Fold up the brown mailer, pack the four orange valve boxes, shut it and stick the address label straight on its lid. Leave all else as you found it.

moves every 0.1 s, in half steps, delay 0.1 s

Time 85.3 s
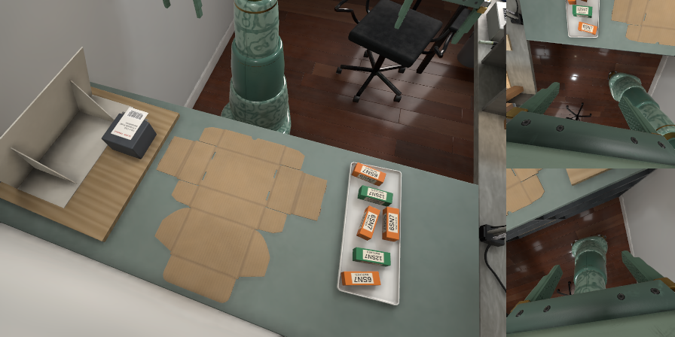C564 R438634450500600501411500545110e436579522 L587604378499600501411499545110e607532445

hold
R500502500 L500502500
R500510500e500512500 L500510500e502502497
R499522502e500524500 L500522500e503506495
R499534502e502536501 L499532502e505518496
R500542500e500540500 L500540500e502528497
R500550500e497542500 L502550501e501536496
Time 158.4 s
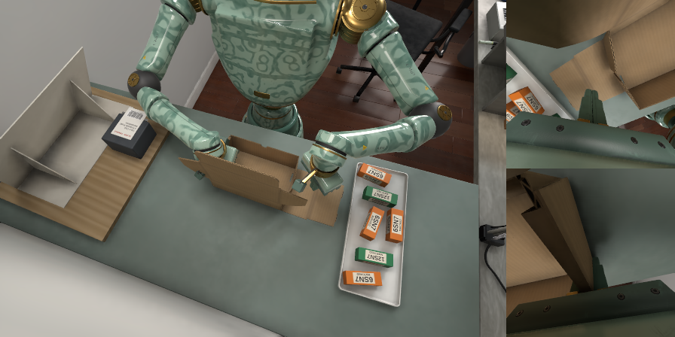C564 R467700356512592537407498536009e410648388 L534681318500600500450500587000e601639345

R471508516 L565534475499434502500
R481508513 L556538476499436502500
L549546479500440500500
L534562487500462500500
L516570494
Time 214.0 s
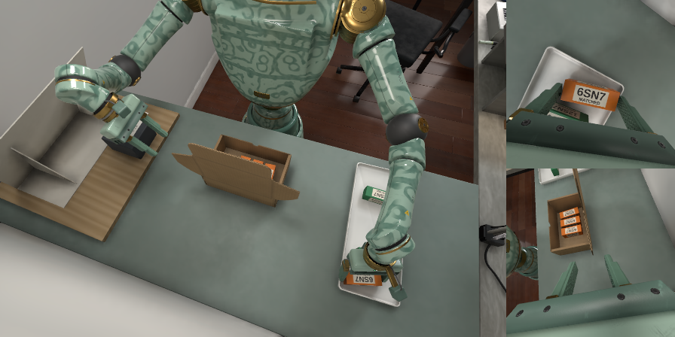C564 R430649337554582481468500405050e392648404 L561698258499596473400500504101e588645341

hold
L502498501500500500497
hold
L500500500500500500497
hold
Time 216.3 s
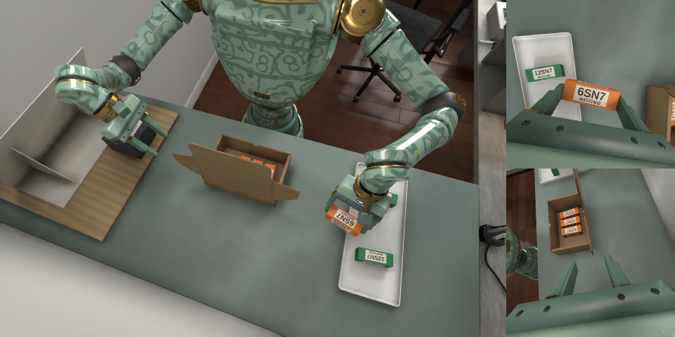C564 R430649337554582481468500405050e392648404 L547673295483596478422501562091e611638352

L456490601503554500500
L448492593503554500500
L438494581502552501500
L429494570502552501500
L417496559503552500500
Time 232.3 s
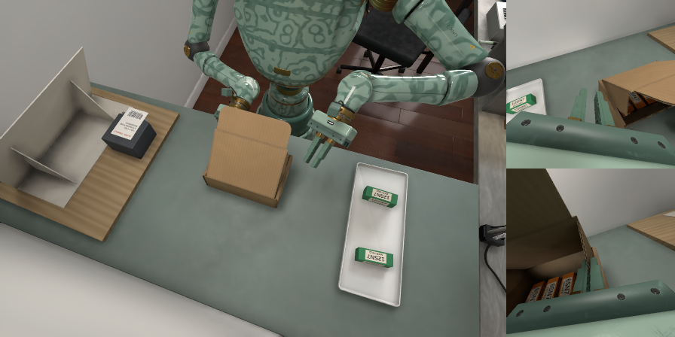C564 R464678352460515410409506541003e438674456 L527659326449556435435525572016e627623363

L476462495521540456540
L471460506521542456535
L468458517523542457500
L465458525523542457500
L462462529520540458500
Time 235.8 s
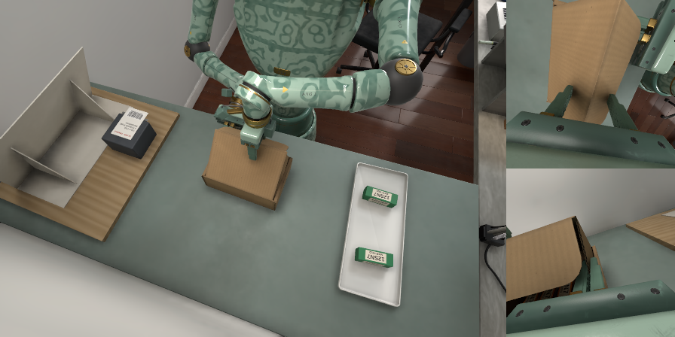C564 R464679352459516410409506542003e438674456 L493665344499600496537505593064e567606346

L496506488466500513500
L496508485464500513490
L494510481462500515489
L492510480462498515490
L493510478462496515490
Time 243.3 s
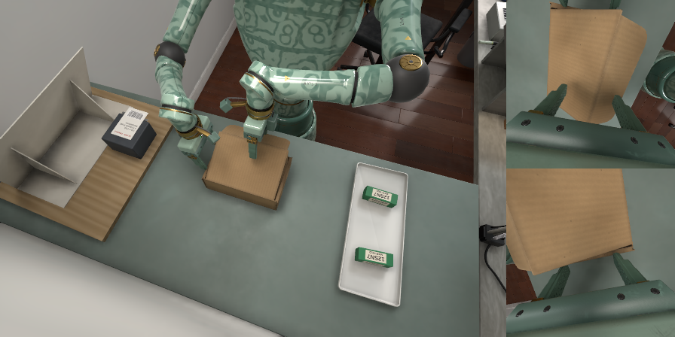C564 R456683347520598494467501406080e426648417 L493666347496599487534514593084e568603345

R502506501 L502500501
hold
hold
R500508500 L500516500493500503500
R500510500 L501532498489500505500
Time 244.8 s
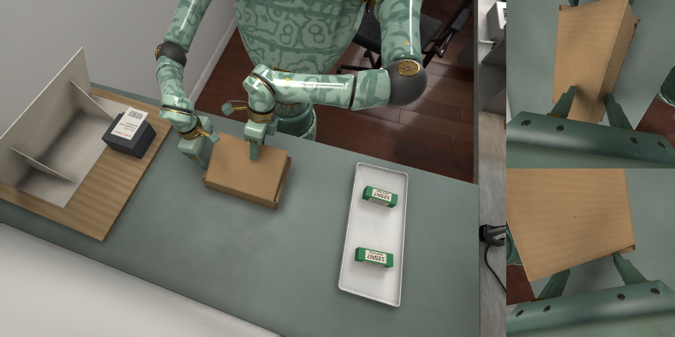C564 R456684347521598493467500406080e426649417 L492670343491597476533525591054e569607345

L497504493492500504500
hold
hold
L500500497498500499491
hold
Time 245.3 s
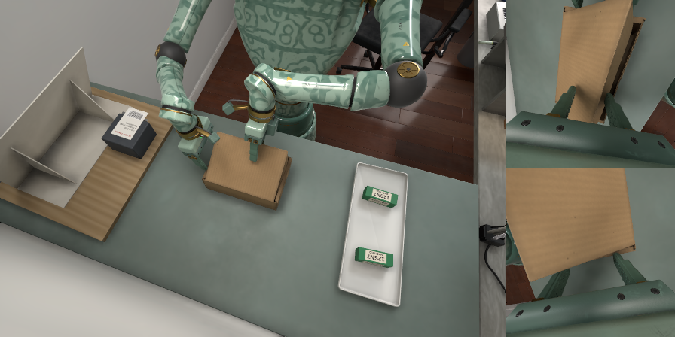C564 R456684347521598493467500406080e426649417 L492670342489595471532531589054e569608345

hold
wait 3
L502512501489500505500
L502522504480500508500
L503526507477500508500
L503522507480500508503
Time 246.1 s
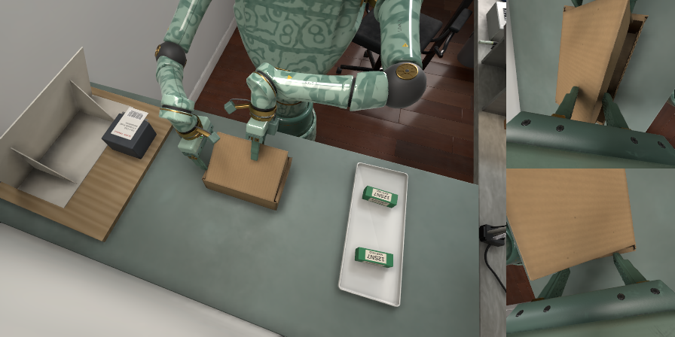C564 R456684347521598493467500406080e426649417 L492672343487592464531538587045e569609345

L503524507484500506500
L503522507488500504500
L502514504493500503497
hold
hold
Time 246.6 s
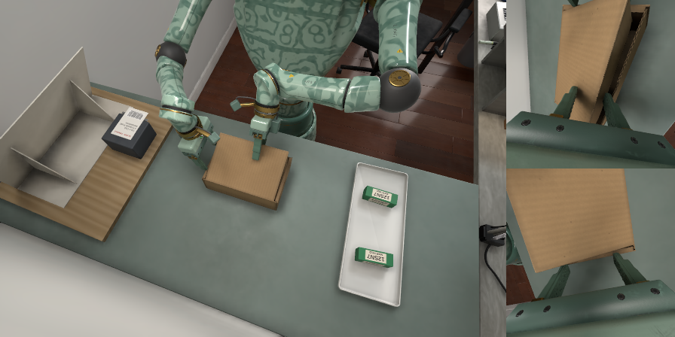C564 R456684347521598493467500406080e426649417 L493677345482586451529552581046e569613346

hold
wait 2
L502502501511500495500
L502500504521500491506
L501498506527500490500
L501498506529500491500
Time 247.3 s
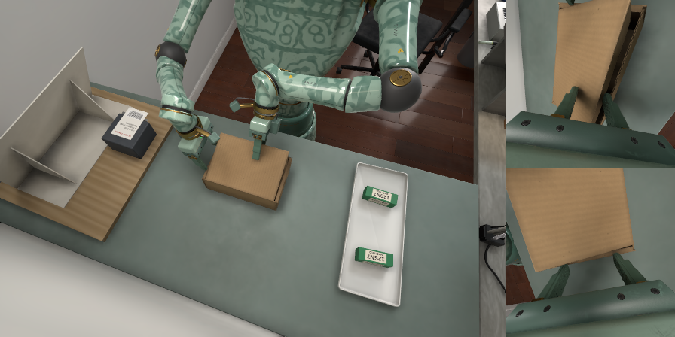C564 R456684347521598493467500406080e426649417 L493677345484588456530547583046e569612346

L501498508533500489500
L504498512535500488507
L504502515526500491500
L506508516516500494514
L506516516
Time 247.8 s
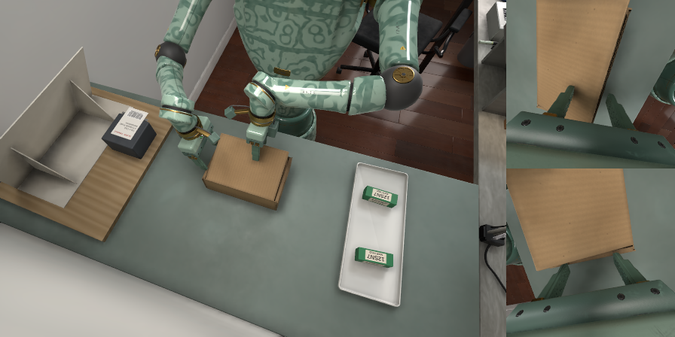C564 R456684347521598493467500406080e426649418 L494677348494598482534519592060e568611346

L506520512503500500506
L504522508
L502522504
L500522503
L502520501
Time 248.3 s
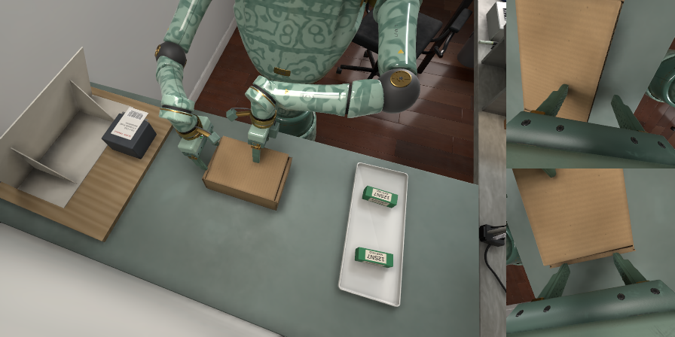C564 R456684347521598493467500406080e426649417 L495682351495599487534514593080e569614346

L502516501
L500514500
hold
L500504500
hold
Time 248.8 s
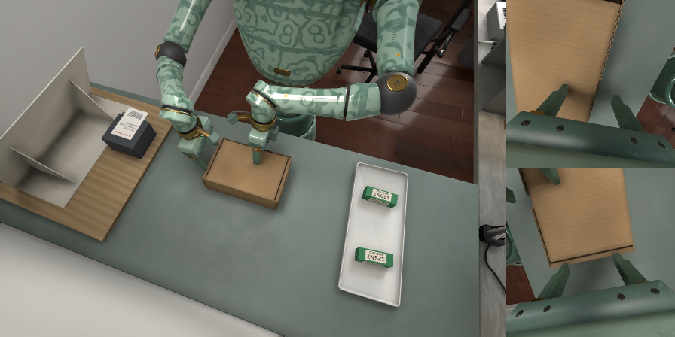C564 R456684347521598493467500406080e426649417 L495685351495599487534514593080e568616346

hold
R495470504499508502464 L506462495500500503464
R490434507497516500500 L512424486501500508500
R482424512492536497500 L521404478501500516500
R474444519490554493500e460492535 L530408475502500518500
R468456521490564490500 L535412468499498522500
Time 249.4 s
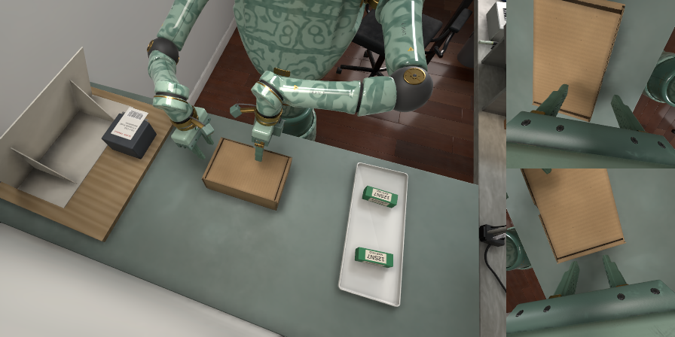C564 R455675347520597490459499409044e420645419 L497675349491599487533515593080e575610345

R464460519488564489500 L535418461498498523500
R464462519488564489500 L540424455497498522500
R463460521490564490500e467492540 L538430453495498521500
R463460521490564490500 L525458471495498514500
R462460522490564490500 L510486490
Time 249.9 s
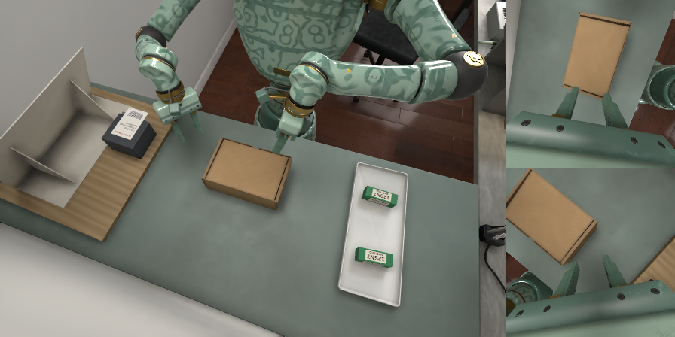C564 R445663353515593467412497452044e410643430 L507652338470594485528524593044e597603346

R462462522490564490500 L498498499500500500500
R463464521490560490500
R478476514493538495500e487488515
hold
hold
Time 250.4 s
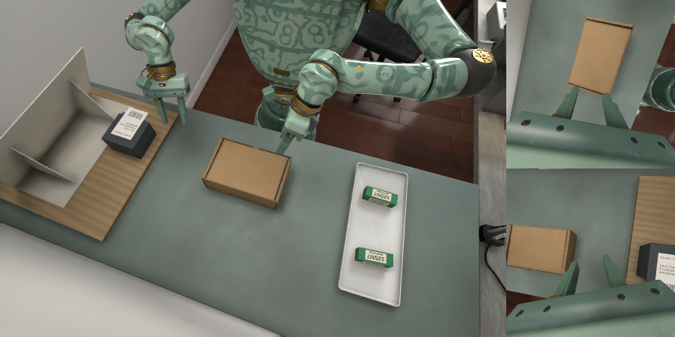C564 R436653358501589455400502502044e403638438 L508650336468593484527525593044e599603347

R500502500501500498500
R498500503500502497497
R483498520493512485500
R469496537487524474500 L502500501
R455494554484532467500
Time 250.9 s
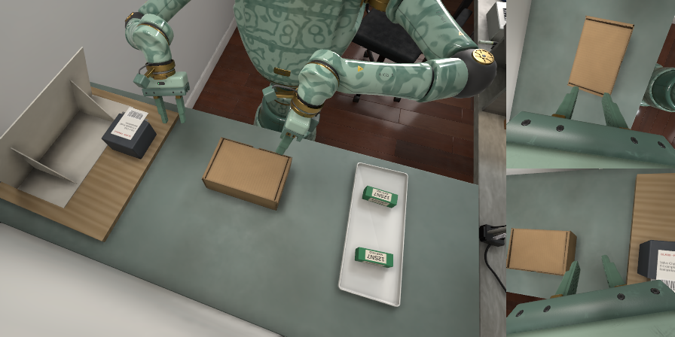C564 R435653358502589454400504504041e402639441 L508650336468593484527525593044e599603347

R447494561484532467500e482502619
R445494564484532467500e487496628
R441494566484532467500e497488633
R442492564484530467500e513494624
R444492561484530467500e532516606
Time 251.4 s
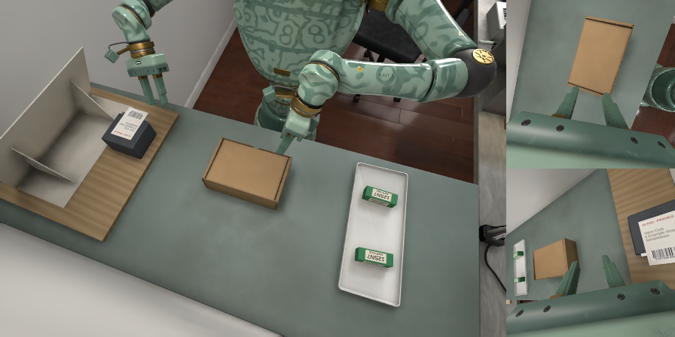C564 R421652375512578439413538531041e398639473 L508650336468593484527525593044e599603347

R447494558484532467500e552542586
R445494557484534467500e562554571
R443494560485534465500e566554559
R443496560485532465500
R439496565485532465500
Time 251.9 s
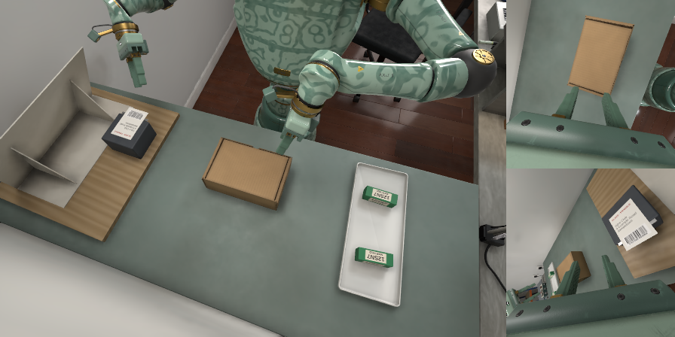C564 R406649391514563424441567545041e411648495 L508650336468593484527525593044e599603347

R437496568485534465500
R438496566484534467500
R440496563483532466500e554528521
R445496557484532464500e544524514
R451496549484530467500
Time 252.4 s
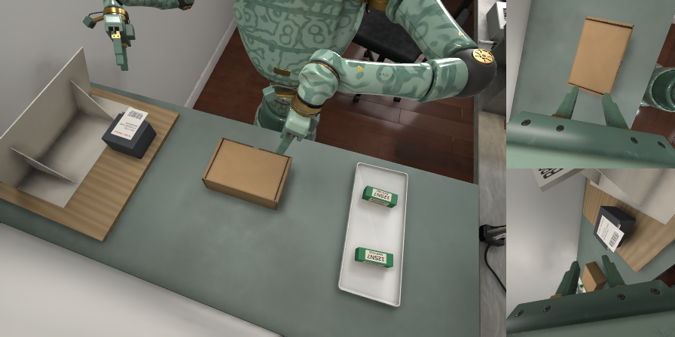C564 R390648408507548412479587545041e426655505 L508650336468593484527525593044e599603347

R472498529491520479500
hold
R500502500
hold
R501506498
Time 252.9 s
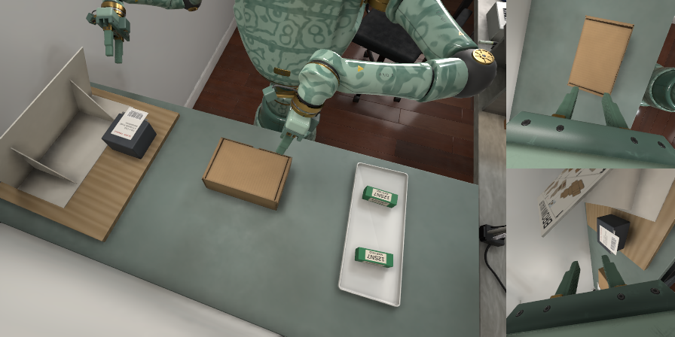C564 R383647414501541409500591541041e431658507 L508650336468593484527525593044e599603347

R506528485
R508554469
R508568461
R509570463500502500500e529538462
R511570464e533538460
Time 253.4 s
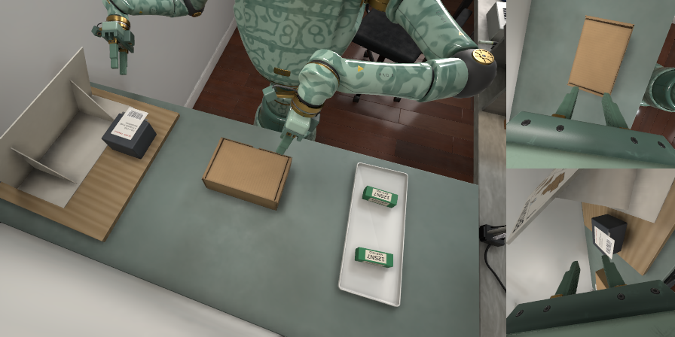C564 R384657409501541409500591541041e434662503 L508650336468593484527525593044e599603346

R510564465e528532464
R506540477
hold
hold
R500500503
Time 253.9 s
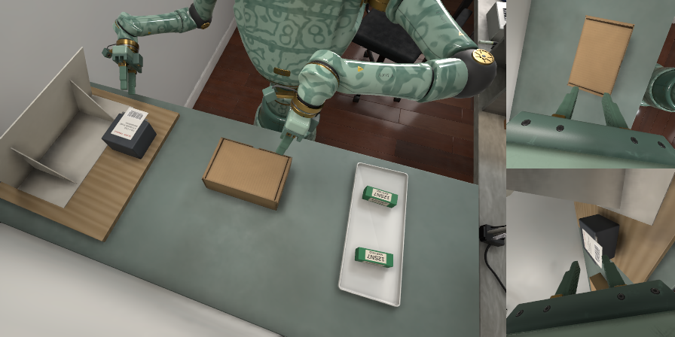C564 R386670402500541409500591541041e439669496 L508650336468593484527525593044e599603347

R500502497
R498514482
R498526464
R499528460500498500500
R499524463
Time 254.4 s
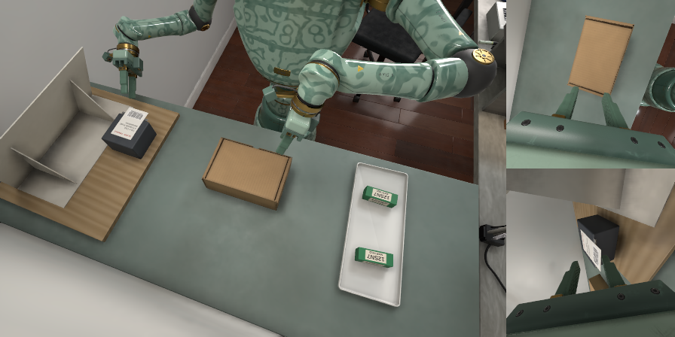C564 R386673398500541409500591541041e439670493 L508650336468593484527525593044e599603347

R499518467
R501512474
R500506486
R501502496
hold
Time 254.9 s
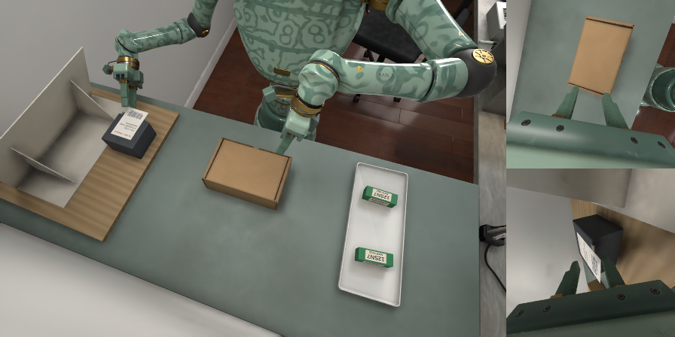C564 R386677390501541409499591541041e438672487 L508650336468593484527525593044e599603347

hold
R500498500500500500460
hold
hold
hold
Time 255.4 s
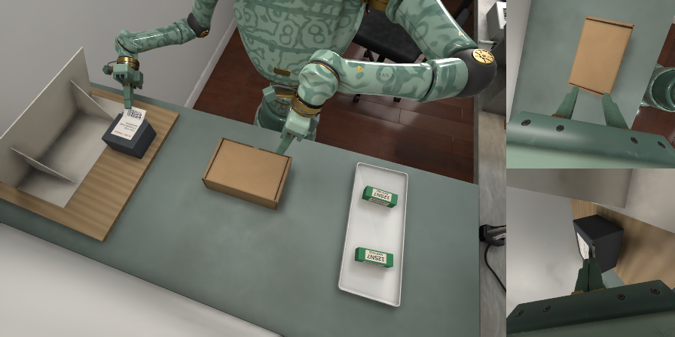C564 R386677390501541409499591541000e438672487 L508650336468593484527525593044e599603347

R502500501
Re505504493
hold
hold
R502496501
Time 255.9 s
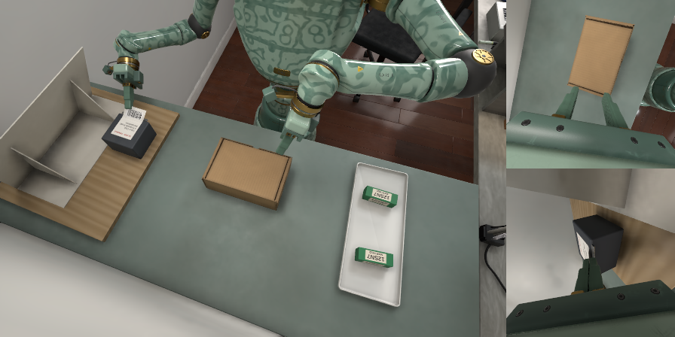C564 R386677390501541409500591541000e438672486 L508650336468593484527525593044e599603347

R502482501
R500464503
R501448508
R501438513
R501432516e472478519
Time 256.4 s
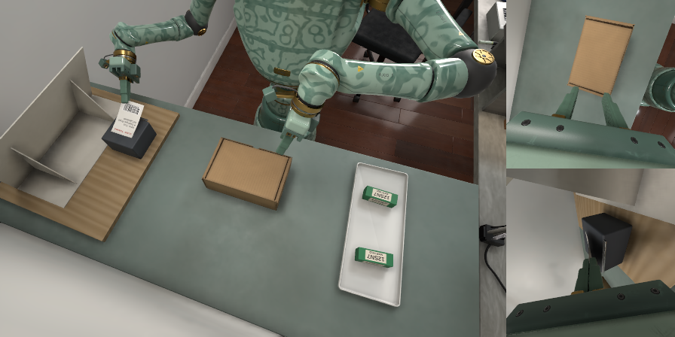C564 R386669391501541409499591541000e435670488 L508650336468593484527525593044e599603347

R500434517e473478518
R500456510
hold
R500498500
hold
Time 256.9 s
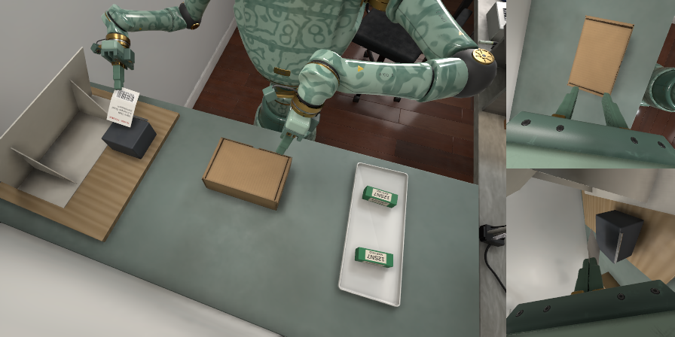C564 R386658394501541409500591541000e430666492 L508650336468593484527525593044e599603347

hold
hold
hold
R500498503
hold
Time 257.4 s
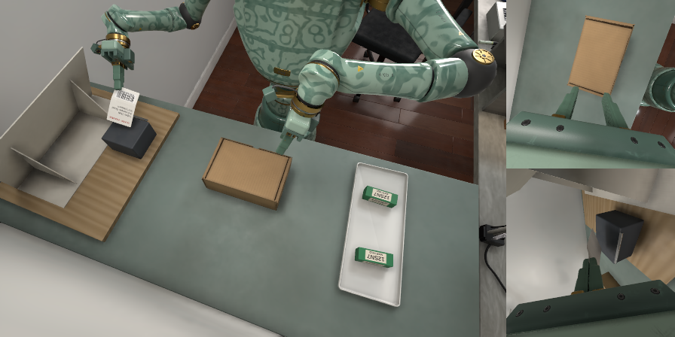C564 R386658394501541409500591541000e430666492 L508650336468593484527525593044e599603347

hold
hold
R513464475 L486522482510492507460
R525430447498500499500 L471544462521484515460
R535422429e448480459 L463558449525478520467
R541432428497500500500e455484449 L461558448525478520500
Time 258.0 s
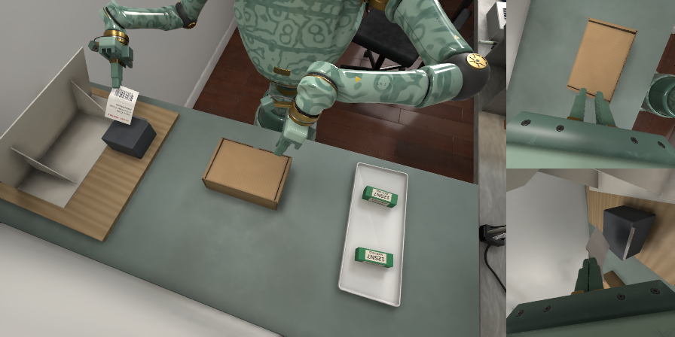C564 R388651389501540409500591540000e425664490 L505654333464593489520519596002e597607346

R549442424e462488443 L461556451525478520500
R554456421496500499500e470492435 L466550454523480519500
R559468414496500499500e484502425 L479532471515486513500
R564482413496500499500e499510418 L494512488
R566490417494500501500e513516416
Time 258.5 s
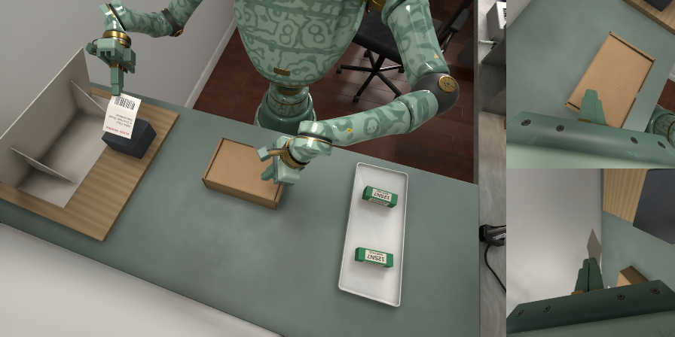C564 R401638367501539408500592539000e416661473 L496668321451587501502500600000e591619347

R569496419494500501500e526520415
R576498424496500499500e538522419
R585498432496500499500
R596498448496500499500
R601498464496500499500
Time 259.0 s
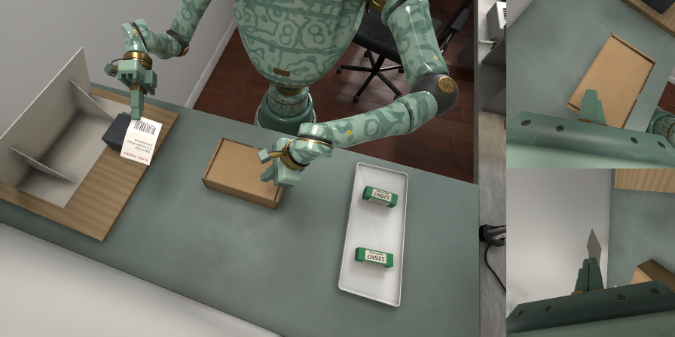C564 R420637346500535406500594535000e423665452 L496668321450587501501500600000e591619347

R606498482496500499500
R608500496496500499500
R607504508496500499500
R607510515496500499500
R605522518496498499500
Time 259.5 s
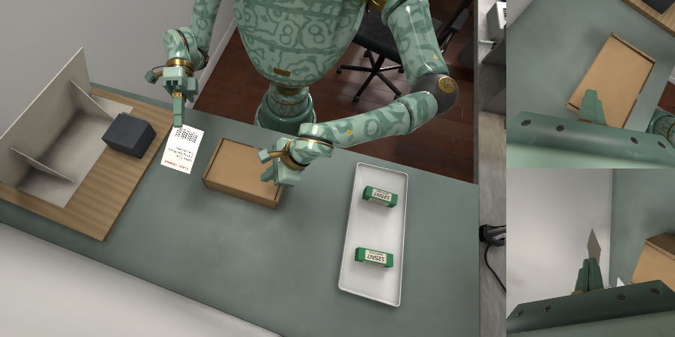C564 R448637342500531405501595531000e440672443 L496668321450587501501500600000e591619347

R599534519496498499500
R592548519
R585560519497500500500e554518555
R577572520e538514564
R565574519498500499500e530510565
